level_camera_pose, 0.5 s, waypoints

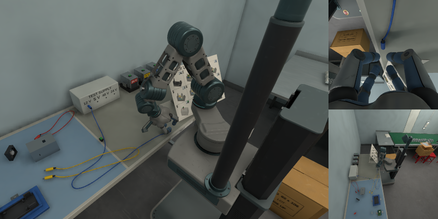R 55 669 712, 44 81 39, -4 -42 91, 29, tips 0 -24 158, 24 0 158, 0 24 157, -24 0 158. Base. Camera 735, 3 63 78, 100 -5 0
R514667428544581539496458591029t500500500i500500500m500500500r500500500 B500500500

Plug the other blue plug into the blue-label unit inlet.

R514678428543581540495458591029i501500500r499500500
